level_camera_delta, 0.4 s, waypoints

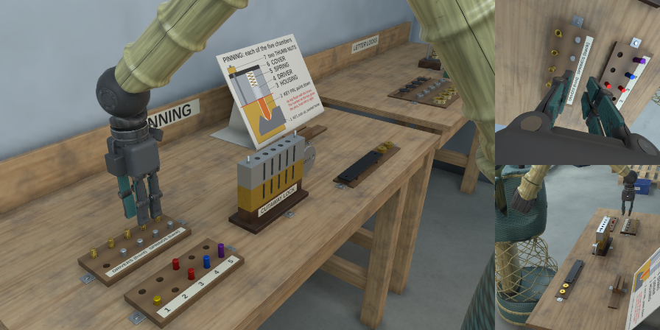R -204 452 691, 2 100 0, 77 -1 -64, 27. Camera 564, 0 46 89, 100 1 0

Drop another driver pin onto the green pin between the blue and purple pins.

R451546474499500501501
